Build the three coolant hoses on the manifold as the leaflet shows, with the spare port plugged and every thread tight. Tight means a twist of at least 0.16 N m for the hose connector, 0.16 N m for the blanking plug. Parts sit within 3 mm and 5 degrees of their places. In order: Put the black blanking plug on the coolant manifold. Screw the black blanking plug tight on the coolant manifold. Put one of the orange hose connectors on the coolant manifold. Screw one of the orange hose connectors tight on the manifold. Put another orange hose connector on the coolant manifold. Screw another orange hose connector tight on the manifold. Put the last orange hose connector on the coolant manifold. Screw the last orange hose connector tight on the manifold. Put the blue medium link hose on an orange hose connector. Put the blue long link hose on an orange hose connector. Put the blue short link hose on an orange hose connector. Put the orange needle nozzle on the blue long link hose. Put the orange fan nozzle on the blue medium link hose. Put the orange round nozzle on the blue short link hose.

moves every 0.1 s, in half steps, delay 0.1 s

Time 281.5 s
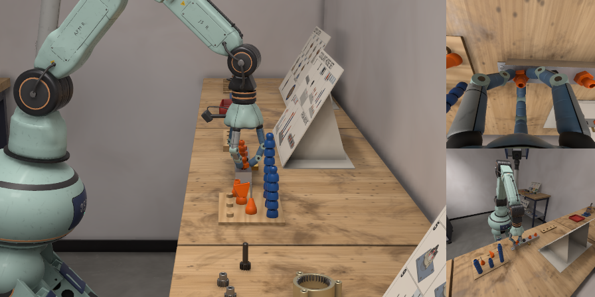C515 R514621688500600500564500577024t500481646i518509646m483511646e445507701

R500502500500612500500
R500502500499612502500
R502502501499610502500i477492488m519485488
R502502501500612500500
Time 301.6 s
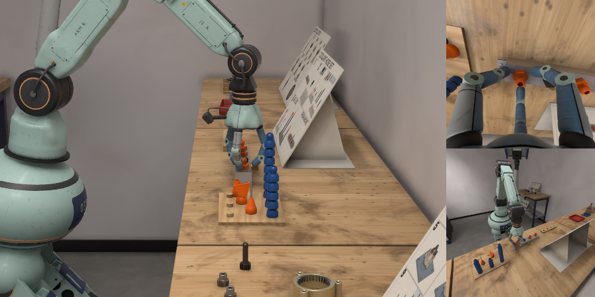C515 R514621688500600500532500595041t500471647i524514647m476514647e445507701

hold
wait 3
R500502500
hold
hold
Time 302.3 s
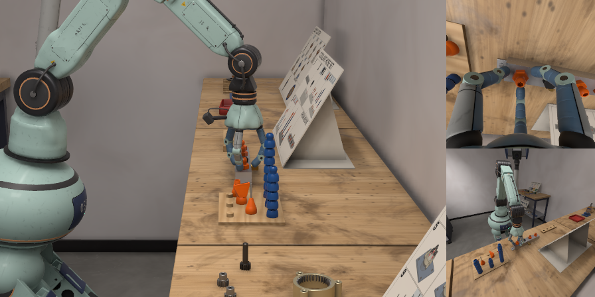C515 R514622688500600501531499595041t500471647i524514647m476514647e445507701

hold
Rt500505500i496497500m504498500
hold
Rt500505500i496497500m505498500
R500500500500502500500t500505500i495497500m505497500
Rt500505500i495498500m504497500
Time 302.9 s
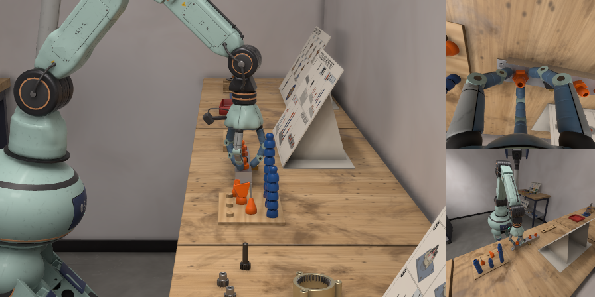C515 R514622688500600501532499595031t500476647i520512647m480512647e445507701

Rt500505500i495498500m505497500
Rt500504498i494497497m506497497
R500500500500504500500t500512494i484490491m516491491
R500502500499522502500t500520489i475485483m525485483
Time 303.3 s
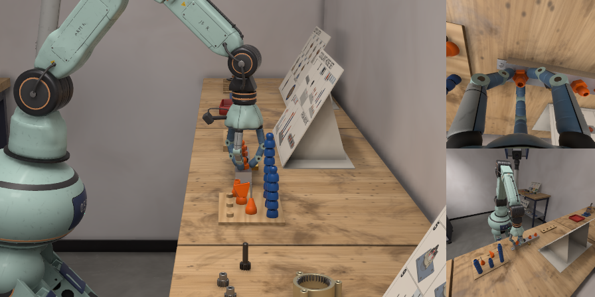C515 R514622688500600501533499594025t500479646i518510647m482511647e445507701

R500500500499544502500t500522488i473484481m527484481
R500498500498574499500t500521489i473486482m526483482
R500498500498598499500
R498498499500606500500i472489483m522481484
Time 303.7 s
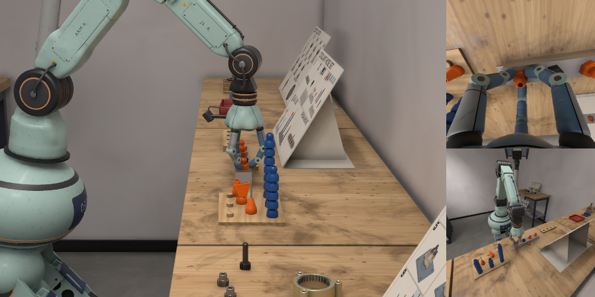C515 R514622688500600500577500564022t500481645i518506646m486512645e445508701

R498498499500610500500i471490483
R500498500499610502500
R500498500499610502500
R500498500500612500500t500519490i471491483m522480484
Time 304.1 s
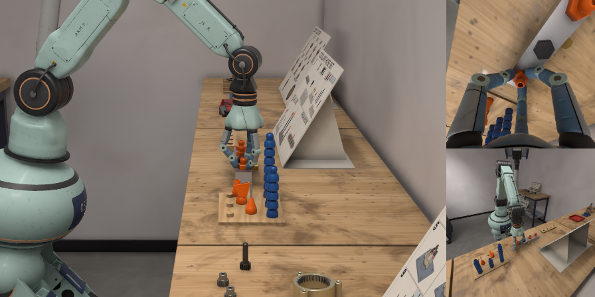C515 R514622688500600500599500486022t500481645i518507646m485512645e446508701

R500498500498612499500
R500498500497612501500
R500498500499610502500i471492483m522479483
R500498500500612500500
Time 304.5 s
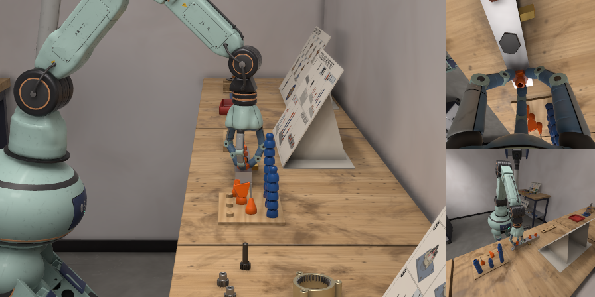C515 R514622688500600500555500417022t500481645i517507646m485511646e446508701

R500498500498610499500
R500498500498608499500
R500498500500612500500
R500498500499612502500
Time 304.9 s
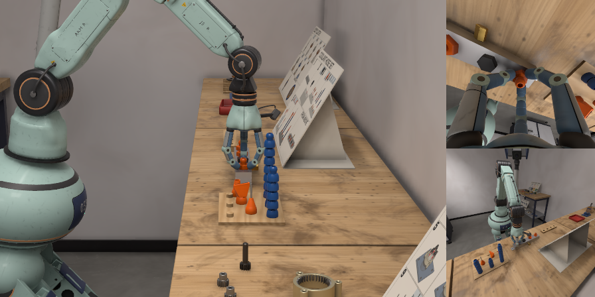C515 R514622688500600500474500403021t500482645i516507645m485512646e445508701

R499498502499602502500i472493484m520478483
R500498500500566500500i471496484m518476483
Ri469498483m516474483
hold
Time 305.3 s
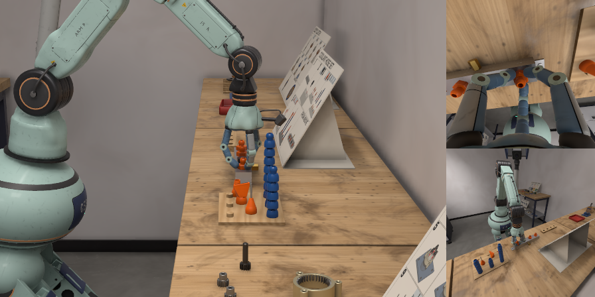C515 R514622688500600500432500427020t500482645i517504645m488514645e446508701

Rt501519490i469499484m515472483
hold
Rt501519490i469500484m515471483
R500496500
Rt501519490i469502484m515469482
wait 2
Rt501510496i484497493m511485492
Rt500501500i500499500m501501500
Rt500498500i502501500m498502500
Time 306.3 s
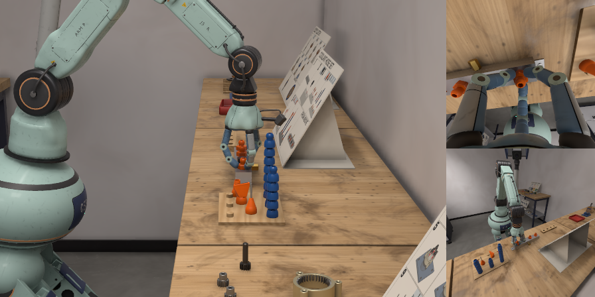C515 R514622688500600500432500426022t500481646i518504645m488514646e445508701

Rt500496500i503503500m496502500
Rt500492500i506507500m491502500
R500498500500502500500t500491500i506508500m490501500
Rt500495501i504507501m492500501
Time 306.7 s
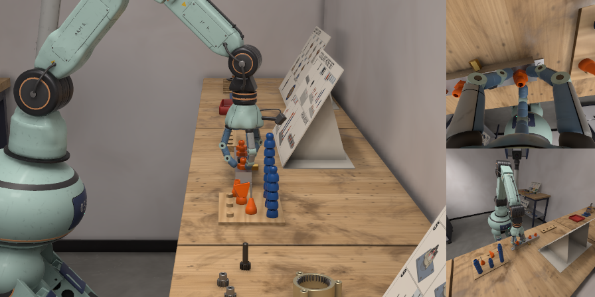C515 R514622688500600500431500427036t500473646i524510646m480516646e445507701

Rm495499501
hold
Ri500501500m499499500
Ri500501500
Rt500499500
R500494500
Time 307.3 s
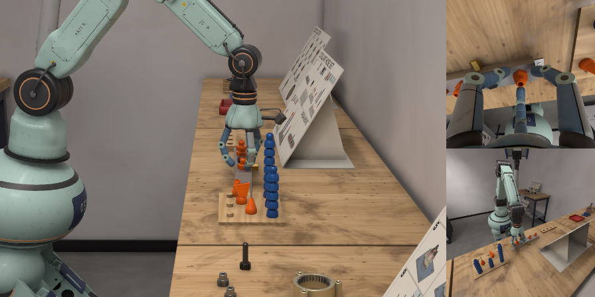C515 R514622688500600500431500427041t500472647i525514646m475515646e445507701

R500480500
R499460497
R499440497
R494428479
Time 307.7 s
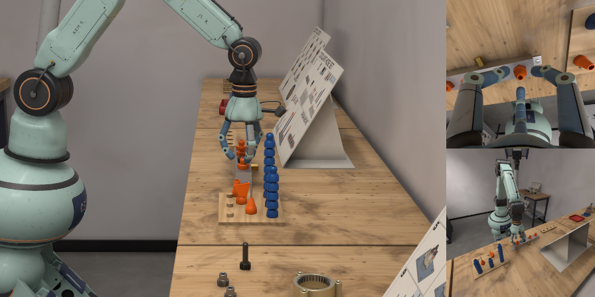C515 R514613688500600500431500427042t500471647i525514646m475514646e441504702

R482426449
R479440419500498500500
R482462396
R491478386499498502500
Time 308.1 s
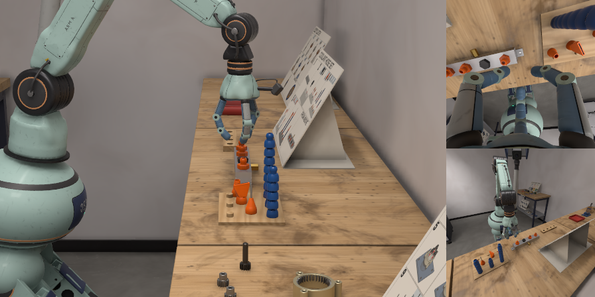C515 R510601675501600500432501427042t500471647i525514646m475514646e436501699

R506482383499498502500
R518482382500498500500
R523482384500496500500
R533482387
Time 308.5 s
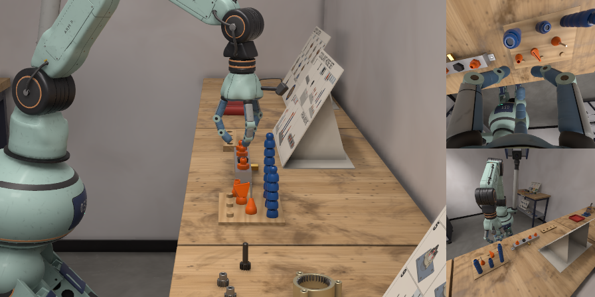C515 R512596646500600501433501425042t500471647i525514646m475514646e441507687

R545484390
R555490400498498499500
R563498413
R553514437
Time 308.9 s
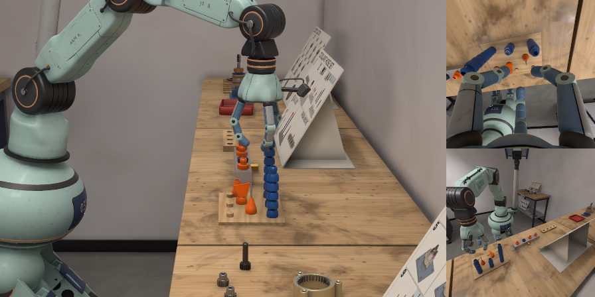C515 R523593624500600501434501425042t500471647i525514646m475514646e452524672

R531534468
R512534490
R503516499
R502504501
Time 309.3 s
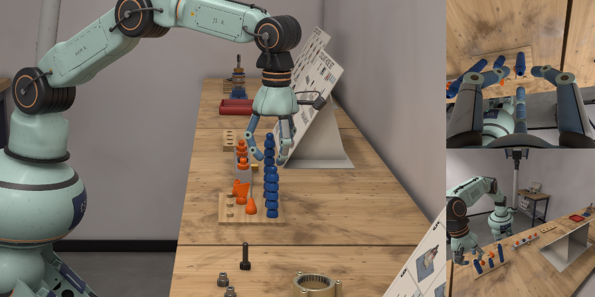C515 R527599619500600500434500425042t500471647i525514646m475514646e456531668

hold
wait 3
R500502500
hold
hold
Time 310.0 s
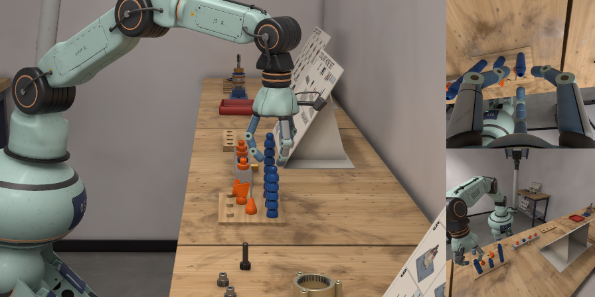C515 R527599619500600500434500425042t500471647i525514646m475514646e456531668

hold
R499522502
R499544502
R499546502
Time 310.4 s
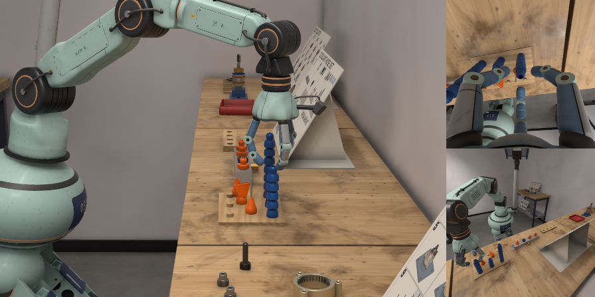C515 R527604619500600500434500425042t500471647i525514646m475514646e456532668

R500540500
R500522500
hold
hold
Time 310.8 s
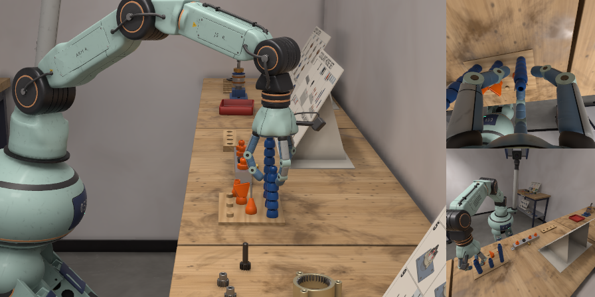C515 R527609619500600500434500425042t500471647i525514646m475514646e457532668

R500500500
Rt500505500i496498500m504498500
hold
Rt500505500i496498500m504498500
Rt500505500i496498500m504497500
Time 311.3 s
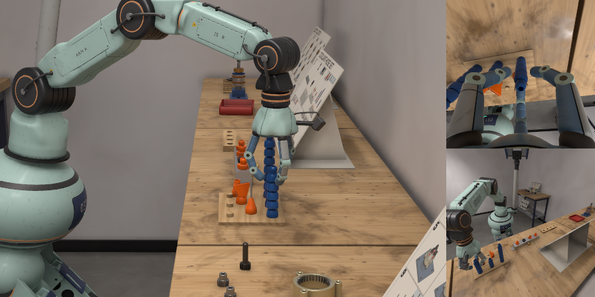C515 R527609619500600500434500425035t500475647i522513646m478513646e457532668

Rt500505500i496498500m504497500
Rt500505500i496498500m504497500
Rt500505500i496498500m504498500
Rt500505500i496498500m504498500
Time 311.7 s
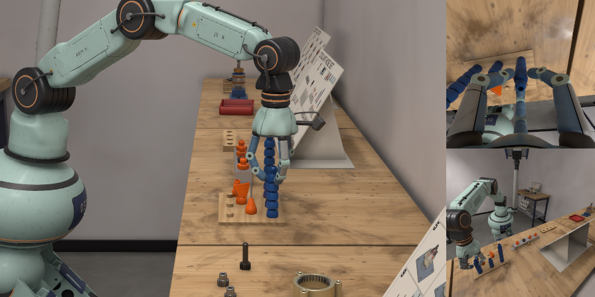C515 R527609619500600500434500425024t500481647i518510646m482510647e457532668

Rt500503500i496498500m502499500
Rt500507497i492495496m509495496
Rt500520489i476486484m525485483
Rt500531478i464479468m537478467
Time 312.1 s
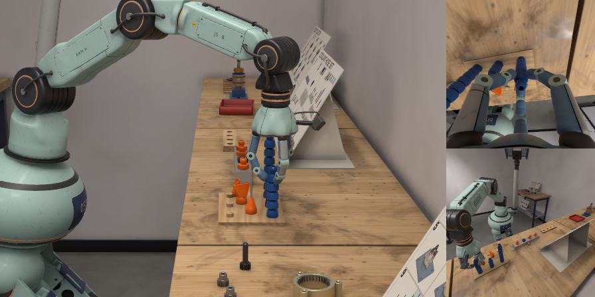C515 R527609619500600500434500425019t500484647i515509646m485509646e457532668

Rt500534475i462477463m539477462
Rt500532477i462478465m539477464
hold
Rm538477464
hold
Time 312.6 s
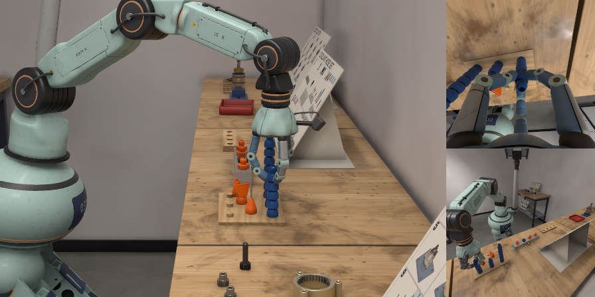C515 R527609619500600500434500425017t500485645i515509645m485509646e457532668

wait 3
R500498500
R500486500
R500468500
R500450500
R496438503
